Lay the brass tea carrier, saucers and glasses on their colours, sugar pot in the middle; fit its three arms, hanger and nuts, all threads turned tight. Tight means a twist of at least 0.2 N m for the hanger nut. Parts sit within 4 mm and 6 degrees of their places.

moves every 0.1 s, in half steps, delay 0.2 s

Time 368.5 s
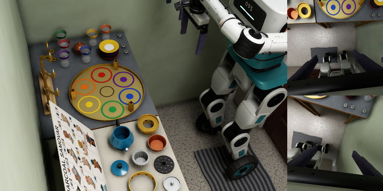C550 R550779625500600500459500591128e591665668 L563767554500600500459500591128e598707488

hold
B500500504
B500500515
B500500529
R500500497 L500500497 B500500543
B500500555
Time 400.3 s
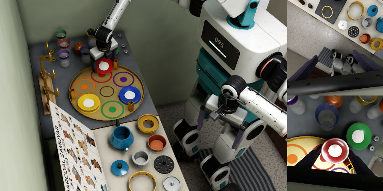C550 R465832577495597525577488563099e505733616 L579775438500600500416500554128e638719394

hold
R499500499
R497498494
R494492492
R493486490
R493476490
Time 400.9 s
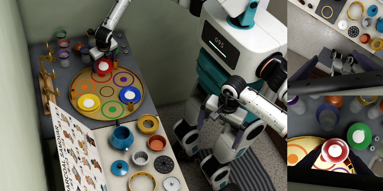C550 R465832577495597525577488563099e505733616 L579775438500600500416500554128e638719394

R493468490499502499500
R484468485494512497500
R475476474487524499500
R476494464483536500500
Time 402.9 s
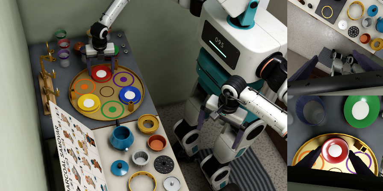C550 R463833565500600500598500518099e506734618 L579775438500600500416500554128e638719394

hold
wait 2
R500490500
R500476500
R500456500
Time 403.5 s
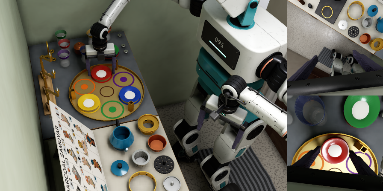C550 R463834565500600500598500518107e506734618 L579775438500600500416500554128e638719394

R499440501
R500428508
R503424520500498500509
R508434541500496500500
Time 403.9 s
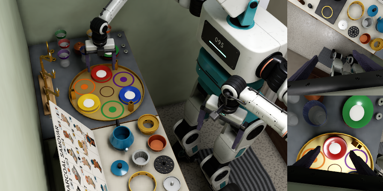C550 R463825566500600500598500518107e508732620 L579775438500600500416500554128e638719394

R512448566500494500500
R514468587501492499500
R516488597501490499500
R515512594501490499500
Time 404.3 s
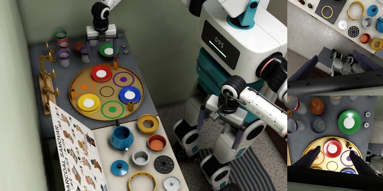C550 R465810574499600500598501521115e515729629 L579775438500600500416500554128e638719394

R515530586500492500500
R513552570500494500500
R509568552500494500500
R504560531
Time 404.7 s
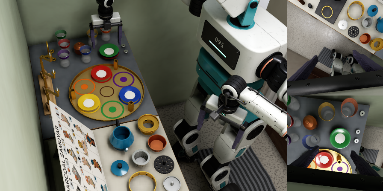C550 R469812594500600500596500528116e528730639 L579775438500600500416500554128e638719394

R502540518
R502518507
hold
hold
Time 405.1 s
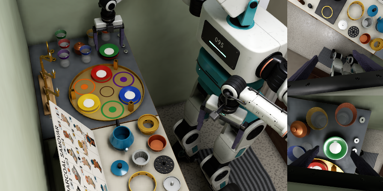C550 R470824602500600500595500530116e530731640 L579775438500600500416500554128e638719394

R499510499
R499522499
R499526499
R501524499
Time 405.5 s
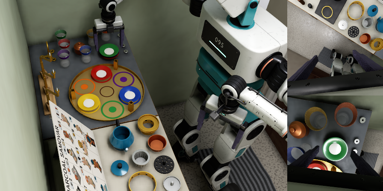C550 R470825603500600500595500530116e530731640 L579775438500600500416500554128e638719394

R501514499
hold
hold
R500500500500500500476
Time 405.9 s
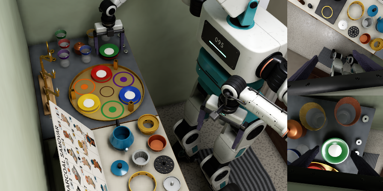C550 R470830602500600500595500530116e528731639 L579775438500600500416500554128e638719394

hold
hold
hold
hold
hold
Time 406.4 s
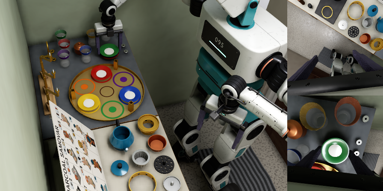C550 R470830602500600500595500530099e528731639 L579775438500600500416500554128e638719394

R499488499500500500492
R500474494
R502456480
R506444462
R508446439
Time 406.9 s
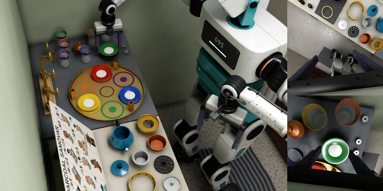C550 R470827602500600500595500530099e529731639 L579775438500600500416500554128e638719394

R510458419
R513474405
R514488398
R514498398e442494451 Le499500501
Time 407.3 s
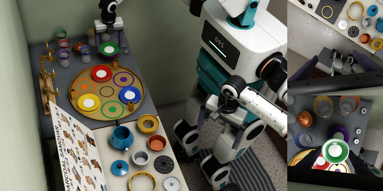C550 R472817589500600500595500530099e526730638 L579775438500600500416500554128e638719394

R514502398500500500500e442490445
R511504403e446492441
R514512409
R513516413
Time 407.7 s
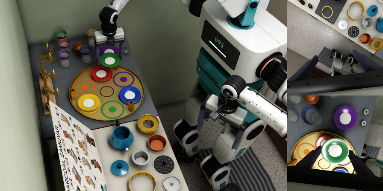C550 R474815567500600501595500530099e514729628 L579775438500600500416500554128e638719394

R512516415
R510516416
R510516416e464502430
R510516416e468502426
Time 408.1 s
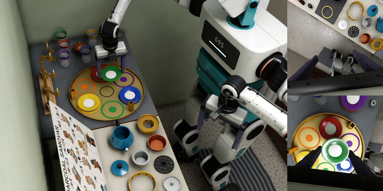C550 R476818547500600501595500530099e503730614 L579775438500600500416500554128e638719394

R512516418e474506429
R512516418e478510427
R510516419e482512426
R509524429e488518434
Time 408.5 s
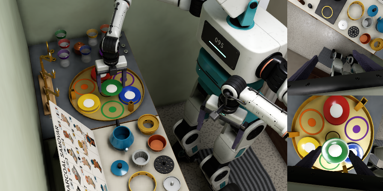C550 R479822529500600501595500530099e496731598 L579775438500600500416500554128e638719394

R508532445e493516444
R505532469e498516468
R503524489e500512486
R501514499
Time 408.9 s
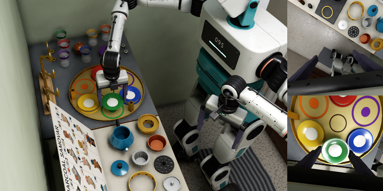C550 R480827514500600501595500530099e493734583 L579775438500600500416500554128e638719394

hold
hold
hold
R499504499
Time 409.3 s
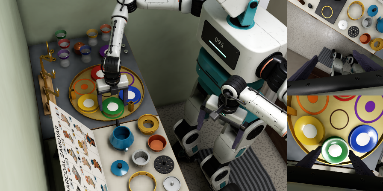C550 R481831512500600500595500530099e493736581 L579775438500600500416500554128e638719394

R499508499
R500512500
R500512500500500500510
R500506500500500500508
hold
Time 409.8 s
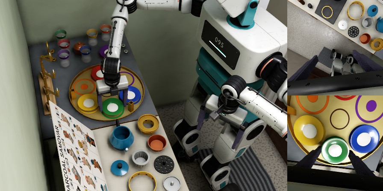C550 R481833512500600500595500530099e493737580 L579775438500600500416500554128e638719394

R500500500
hold
hold
hold
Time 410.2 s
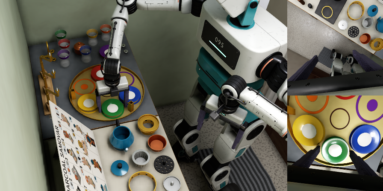C550 R480833512500600500595500530107e493737580 L579775438500600500416500554128e638719394

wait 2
R500488500
R500474500
R499454501
R499440507500498500500
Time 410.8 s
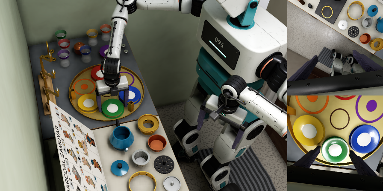C550 R480832512500600500595500530107e493737580 L579775438500600500416500554128e638719394

R497440527500490500500
R494456553501482499500
R490476581501472499500e514482576
R486492599500466500509e522488590
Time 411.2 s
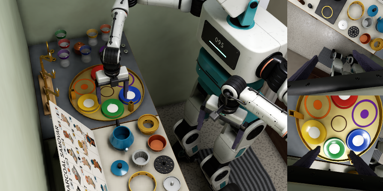C550 R480820516500600500594500535107e493732585 L579775438500600500416500554128e638719394

R485500609500464500500e530496597
R483500611500464500500e537500592
R486502611501464499500e542502587
R486502611501464499500e548502581
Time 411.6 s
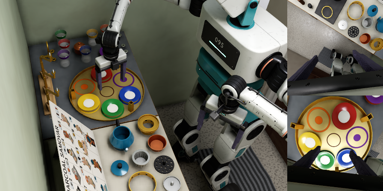C550 R477818538499600500582501557107e498729604 L579775438500600500416500554128e638719394

R485500609503462500500e552502576
R485500609501462501500e556502569
R485500609500464500500
R485500609501464499500
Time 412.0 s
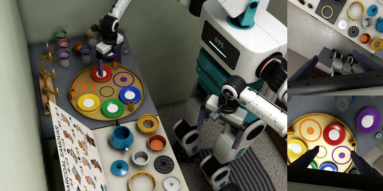C550 R475818562500600500563500578116e510730623 L579775438500600500416500554128e638719394

R485502609503464500500
R485506607501464501500
R486522597501466501500
R490536581501472499500
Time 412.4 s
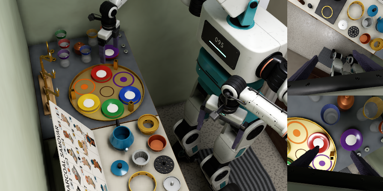C550 R472818586500600500540500592116e523730635 L579775438500600500416500554128e638719394

R493538554501482499500
R497530530501490501500
R497516511
R499506504
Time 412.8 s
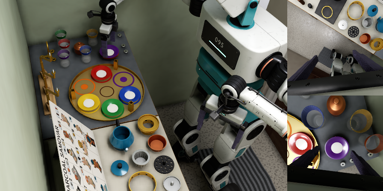C550 R470825601500600500523500597116e529731639 L579775438500600500416500554128e638719394

hold
hold
R501510501
R501522501
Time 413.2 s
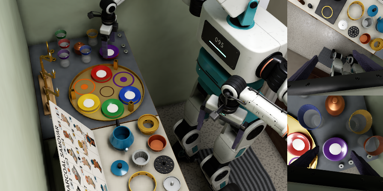C550 R470827602499600500522500598116e529731640 L579775438500600500416500554128e638719394

R501526501
R501522501
R500514500
hold
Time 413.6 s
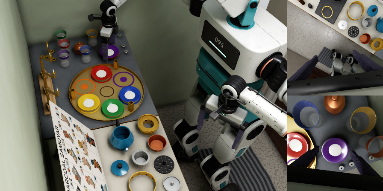C550 R470831603500600500522500598116e528731639 L579775438500600500416500554128e638719394

R500500500
R499500501500498500476
hold
R500500500
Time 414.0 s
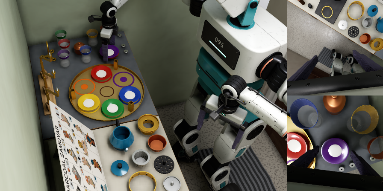C550 R470832603500600500522500598116e527731639 L579775438500600500416500554128e638719394

hold
hold
hold
hold
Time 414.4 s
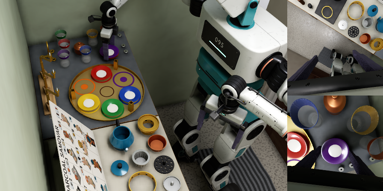C550 R470832603500600500521500598099e527731638 L579775438500600500416500554128e638719394

R500500500500500500492
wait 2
R500488500
R501476499
R504454493500496500500
R508436483500490500500
R516432468500478497500
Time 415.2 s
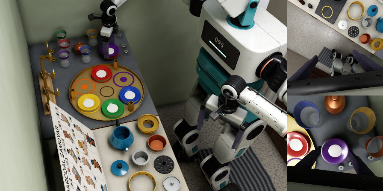C550 R470829603499600500521500598099e528731639 L579775438500600500416500554128e638719394

R523442453500468497500e507504501
R529462440500458500500
R533482433500452500500
R535494428500450500500
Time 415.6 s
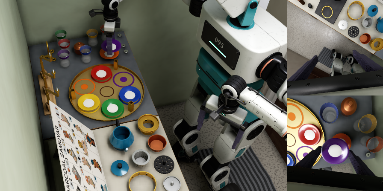C550 R474815594500600500502500600099e531731641 L579775438500600500416500554128e638719394

R536500427499448499500
R537502425499448499500
R537500425500448500500
R536500427500450500500e460494470
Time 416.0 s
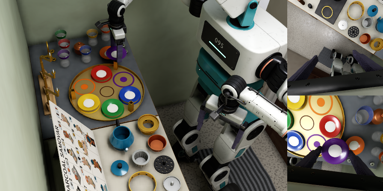C550 R482814579500600500463500593099e527731638 L579775438500600500416500554128e638719394

R535506431499452499500e458492466
R527522445499462499500e464498469
R519540463500474500500e468502473
R509556481500488500500
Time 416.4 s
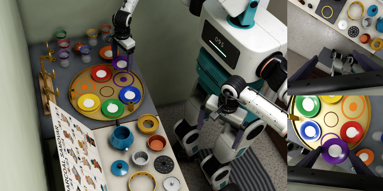C550 R489815563500600500432500573099e518730631 L579775438500600500416500554128e638718394

R503564494
R501554501
R500534500
R500516500
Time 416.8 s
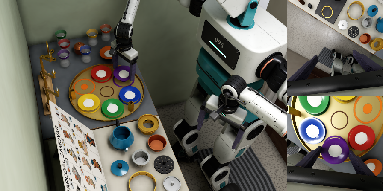C550 R491828559500600501426500567099e512732626 L579775438500600500416500554128e638719394

hold
hold
hold
R500504500
R500510500
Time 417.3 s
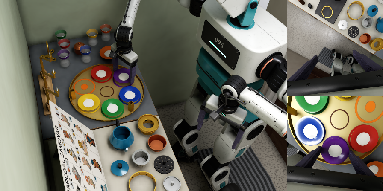C550 R491831559500600500426500568099e511733625 L579775438500600500416500554128e638719394

R500512500
R500510500500500500510
R500506500500500500508
hold
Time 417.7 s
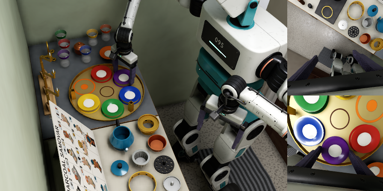C550 R491833559500600500426500568099e511733624 L579775438500600500416500554128e638719394

hold
hold
hold
hold
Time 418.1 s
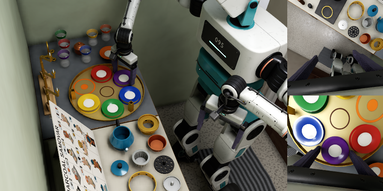C550 R491833559500600500426500568107e511733624 L579775438500600500416500554128e638719394

hold
R500488500
R500474500
R500450500
R497432503
R491432516500508500500
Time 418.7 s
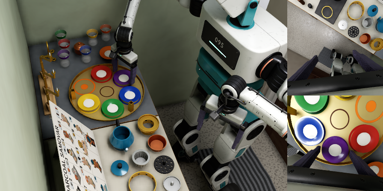C550 R491831559500600500426500568107e512733625 L579775438500600500416500554128e638719394

R483444536500518500509
R471466563500532500500
R459486585500544500500
R452498598501552499500
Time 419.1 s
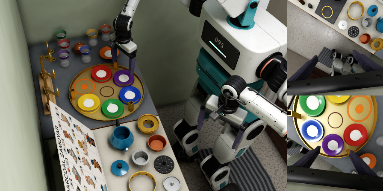C550 R489817563499600500431500572107e517730631 L579775438500600500416500554128e638719394

R450502599501552499500
R450506596500550500500
R455516592500548500500
R463540577501540501500
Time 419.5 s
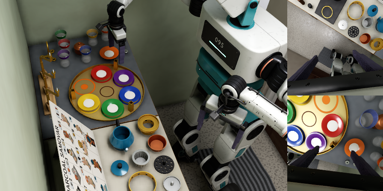C550 R479815583500600500461500592116e527731639 L579775438500600500416500554128e638719394

R471560557501532501500
R481558534501520501500
R489542517501508501500
R496522507
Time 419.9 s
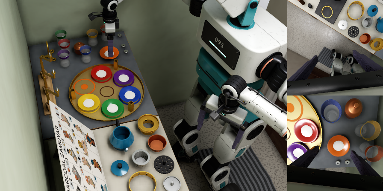C550 R471823600501600500491500600116e530731640 L579775438500600500416500554128e638719394

hold
hold
hold
R501510499
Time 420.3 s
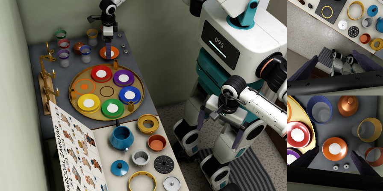C550 R470829603500600500495500600116e528731639 L579775438500600500416500554128e638719394

R501522499
R500526500
R500524500
R501514499
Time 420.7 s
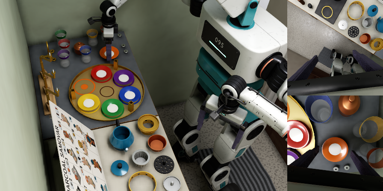C550 R470832603500600500495500600116e528731639 L579775438500600500416500554128e638719394

hold
R500500500
R500500500500502500476
hold
R500500500500500500500
